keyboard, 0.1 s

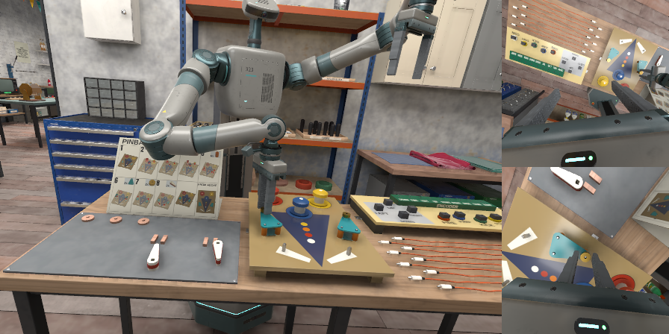R 71 362 727, 0 100 0, -43 0 90, 33. L 482 -81 839, 0 100 0, -87 0 -49, 128. Base. Camera 452, 2 30 95, 100 -7 0

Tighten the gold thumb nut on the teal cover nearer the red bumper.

R> a1 w1 q5 z5
